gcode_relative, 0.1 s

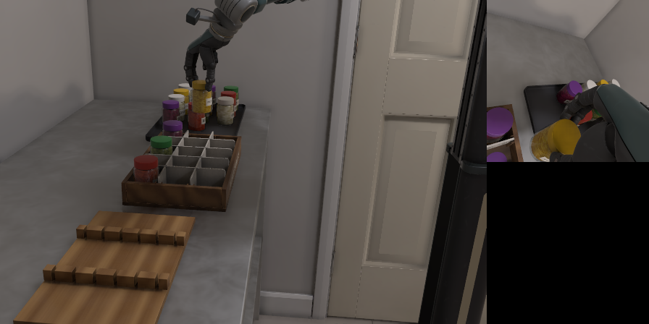R 504 -218 170, 1 -1 -100, 70 -71 1, 39, tips 15 18 124, 23 72 126, 7 73 125, -10 42 56, -22 42 51. Base. Camera 316 1021 446, 6 -93 -36, -100 -8 3

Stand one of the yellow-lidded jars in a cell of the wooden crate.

G91 G1 X5.4 Y23.9 Z0.5 A0.0 B0.0 C0.0 S24.9
